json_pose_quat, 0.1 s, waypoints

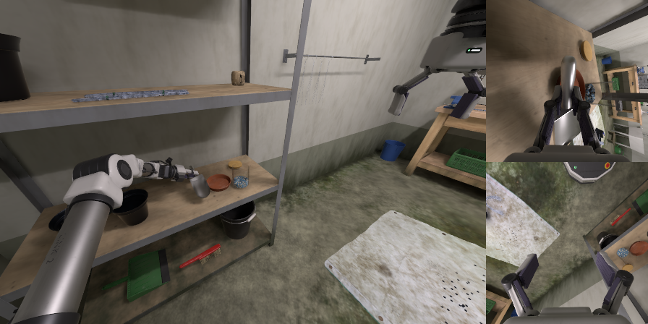R 564 -247 531, 0 0 -100, 0 100 0, 96. L 793 482 101, 77 -34 -54, 25 -61 75, 16. Camera 143 25 617, 83 23 -50, 26 -97 0
{"right": {"position": [0.564, -0.247, 0.531], "rotation": [0.001, 0.000, -1.000, 0.000], "gripper": 0.096}, "left": {"position": [0.793, 0.482, 0.101], "rotation": [0.330, 0.828, 0.291, 0.348], "gripper": 0.016}}

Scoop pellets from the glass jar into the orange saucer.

{"left": {"position": [0.801, 0.473, 0.111], "rotation": [0.328, 0.829, 0.293, 0.345], "gripper": 0.000}}
